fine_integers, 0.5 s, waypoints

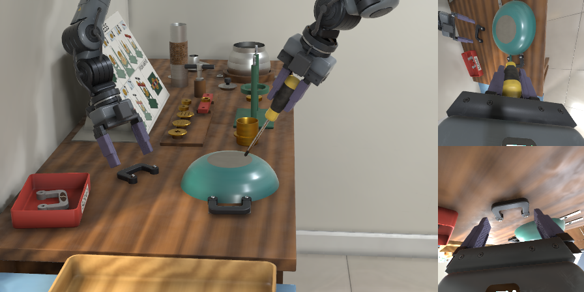R 317 -132 47, -18 46 -87, -93 -37 0, 94. L 124 189 232, 28 -41 -87, -50 70 -50, 30. Base. Camera 910 1319 643, -46 -81 -35, -87 50 -1
31680,-13215,4656,-23021,15654,6149,9400,12413,18890,23207,-8822,27593,-7447,2987,0,0,0

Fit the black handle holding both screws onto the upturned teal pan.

31316,-12527,1938,-23037,15672,6099,9400,12429,18856,23232,-8819,27588,-7473,21,14,20,1
